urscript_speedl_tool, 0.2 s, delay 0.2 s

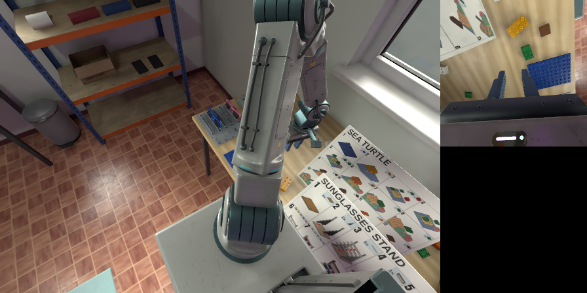R 277 685 441, 0 100 0, -95 0 -30, 29. Base. Head -29 57. Camera 869, 0 84 54, 100 0 0

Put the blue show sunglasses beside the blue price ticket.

speedl(in_tool([-0.202, 0.117, 0.055, 0.01, 0.01, -0.13]), a=5)
rq_move(188)
set_base([0.000, 0.000, 0.00])
set_head([0.00, 0.00])
